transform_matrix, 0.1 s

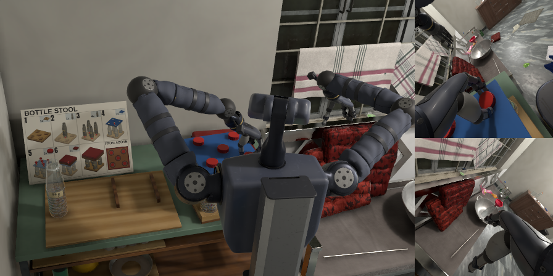R 522 -398 303, 0 0 -100, 38 -92 0, 96, tips 15 -12 123, 21 106 124, 4 106 125, -12 107 122, -28 104 102. L 370 -21 251, 0 0 -100, -17 99 0, 34, tips 15 -21 124, 25 -71 125, 6 -71 125, -10 -41 58, -22 -41 53. Base. Camera -1090 390 1255, 84 -14 -53, -14 -99 5
right matrix: 0.924 0.382 -0.003 0.522 0.382 -0.924 -0.003 -0.398 -0.004 0.001 -1.000 0.303; gripper: 0.096; thumb: 0.015 -0.012 0.123; index: 0.021 0.106 0.124; middle: 0.004 0.106 0.125; ring: -0.012 0.107 0.122; little: -0.028 0.104 0.102
left matrix: -0.985 -0.171 -0.002 0.370 -0.171 0.985 0.000 -0.021 0.002 0.000 -1.000 0.251; gripper: 0.034; thumb: 0.015 -0.021 0.124; index: 0.025 -0.071 0.125; middle: 0.006 -0.071 0.125; ring: -0.010 -0.041 0.058; little: -0.022 -0.041 0.053
base: 0.000 0.000 0.000

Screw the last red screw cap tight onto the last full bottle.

right middle: 0.004 0.106 0.126
left matrix: -1.000 0.012 -0.002 0.369 0.012 1.000 0.000 -0.021 0.002 0.000 -1.000 0.248; gripper: 0.020; thumb: 0.017 -0.049 0.115; index: 0.023 -0.057 0.122; middle: 0.006 -0.057 0.120; ring: -0.010 -0.042 0.056; little: -0.021 -0.041 0.052
base: 0.000 0.000 0.001
